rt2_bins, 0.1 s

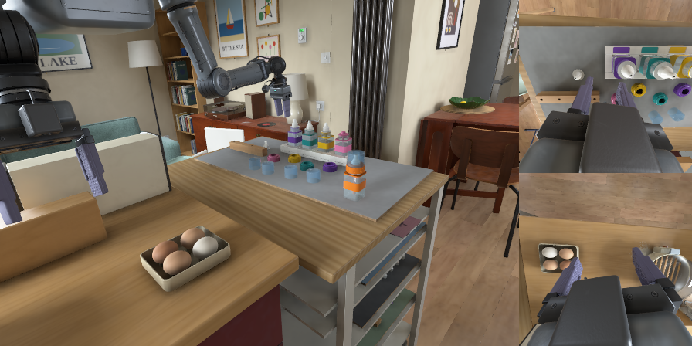R 385 -342 279, 33 -9 -94, -2 -100 9, 94. L 161 694 181, 6 11 -99, 91 -40 1, 45. Base. Camera 805 -491 436, -52 77 -37, 84 53 -7

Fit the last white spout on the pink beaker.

0 128 128 128 128 128 128 0 112 127 119 125 129 128 133 128 128 128
